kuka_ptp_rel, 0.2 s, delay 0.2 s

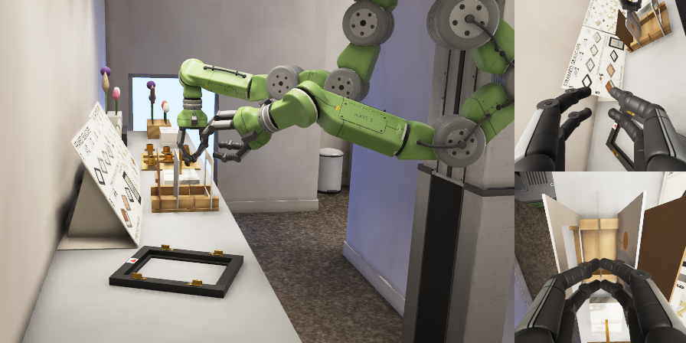R joints 40 16 62 20 41 -121 5, 481 -538 151, 0 0 -100, 100 -6 0, 0, tips 18 -6 146, 18 6 146, -18 7 146, -18 -6 146. L joints -20 -51 82 77 50 -59 13, 501 -75 281, 60 -68 -43, -65 -9 -76, 26, tips 18 21 147, 18 -21 147, -18 -21 147, -18 21 147. Torso joints 776. Base. Camera 748 1174 510, -26 -94 -23, -96 26 4

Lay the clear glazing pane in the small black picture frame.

R: PTP_REL {A1 0.06, A2 -0.01, A3 2.07, A4 -0.77, A5 1.20, A6 -2.03, A7 1.14}
R: GRIP(0.2)
L: GRIP(26.2)
